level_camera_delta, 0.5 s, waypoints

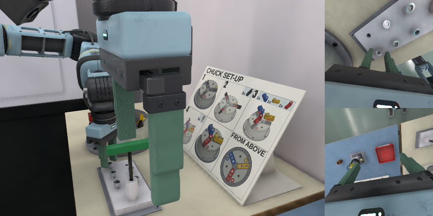R -22 113 217, 0 100 0, -36 0 93, 110. L -161 364 650, 0 100 0, -40 0 -92, 32. Base. Camera 413, -1 31 95, 100 2 0

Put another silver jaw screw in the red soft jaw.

R500500500 L500506500500499500500 B500500500
